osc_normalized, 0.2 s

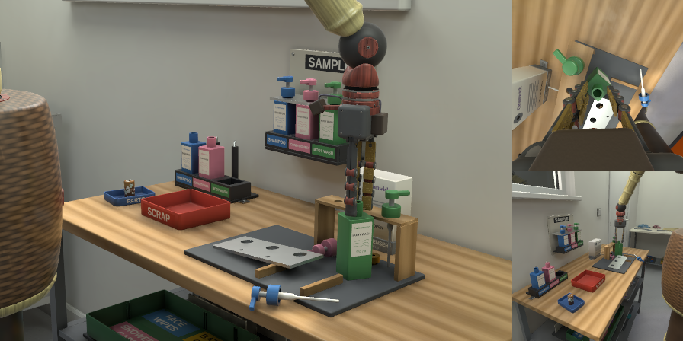R 676 -263 151, 0 0 -100, -80 -60 0, 40. Base. Camera -69 -1326 517, 44 87 -23, 89 -45 1

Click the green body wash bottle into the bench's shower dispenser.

[-0.002, 0.000, -0.012, 0.000, 0.000, 0.000, 0.48, 0.000, 0.000, 0.000]
